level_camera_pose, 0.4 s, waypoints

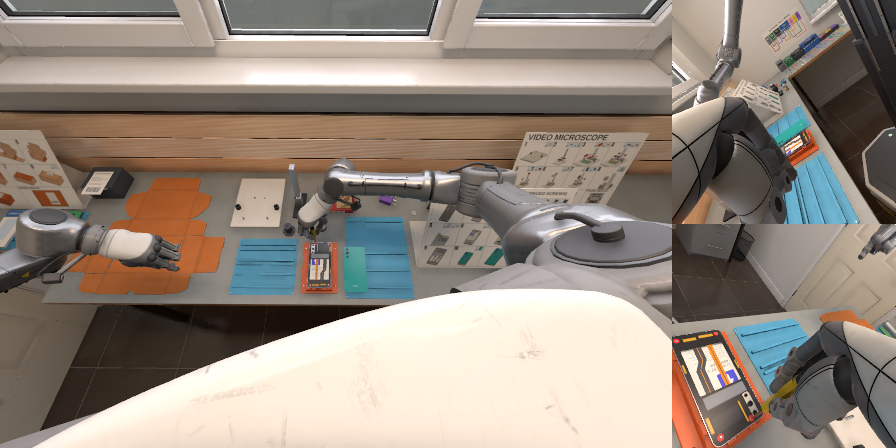R -70 723 382, -2 100 -2, -85 -3 -53, 4, tips 17 42 133, 25 61 134, 7 62 134, -11 36 73. L -409 596 217, 30 95 0, -95 30 0, 0, tips 23 -48 87, 19 -50 134, 6 -47 80, -11 -44 71. Base. Head -18 60. Camera 836, 0 87 50, 100 0 0
R482681345498600498415497447004t500500500i500500500m500500500r500500500 L398649304530595500405530500000t500500500i500500500m500500500r500500500 B500500500 E500500

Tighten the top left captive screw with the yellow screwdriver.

R482681345498600498414497449000t504519492i499491497m499490496 Li499499500 E501500
